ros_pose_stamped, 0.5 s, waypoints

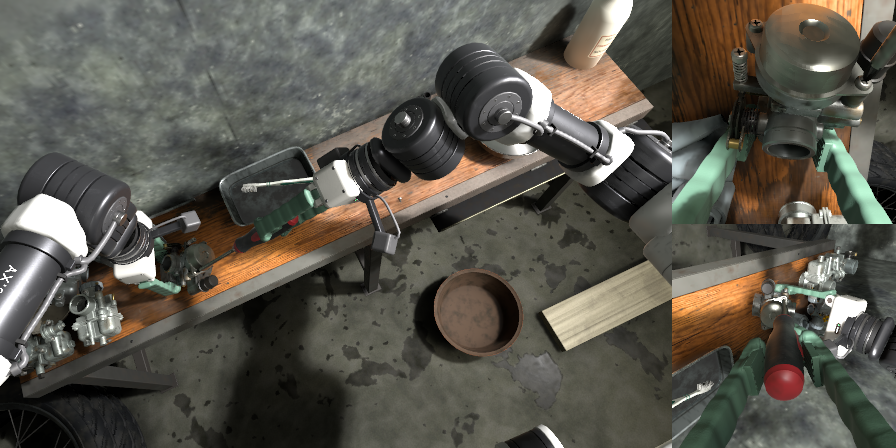R 690 109 191, 17 79 -59, -20 61 76, 27. L 762 317 30, 1 3 -100, -98 22 0, 42. Camera 421 102 805, 35 -11 -93, -42 -91 -5
right_pose: {position: {x: 0.6899, y: 0.1089, z: 0.1915}, orientation: {x: -0.053, y: 0.889, z: 0.437, w: 0.122}}
right_gripper: {position: 0.0269}
left_pose: {position: {x: 0.7616, y: 0.3167, z: 0.0304}, orientation: {x: -0.624, y: 0.781, z: 0.009, w: 0.013}}
left_gripper: {position: 0.0424}

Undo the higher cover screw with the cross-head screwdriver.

right_pose: {position: {x: 0.6903, y: 0.1135, z: 0.1873}, orientation: {x: -0.053, y: 0.889, z: 0.437, w: 0.122}}
right_gripper: {position: 0.0003}
left_pose: {position: {x: 0.7610, y: 0.3164, z: 0.0270}, orientation: {x: -0.624, y: 0.781, z: 0.008, w: 0.008}}
left_gripper: {position: 0.0333}
